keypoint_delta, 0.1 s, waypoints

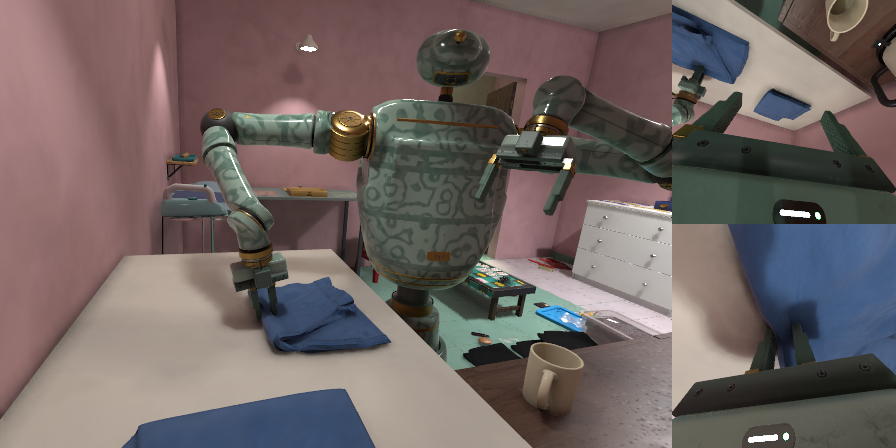R -129 369 702, 15 99 8, 90 -17 39, 23. L 316 75 602, -40 86 -31, 60 -1 -80, 110. Base. Camera 1227, 2 22 97, 100 -7 0

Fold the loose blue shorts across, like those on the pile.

R505502502510498505490502496 L499499499501502502502502502 B500500500
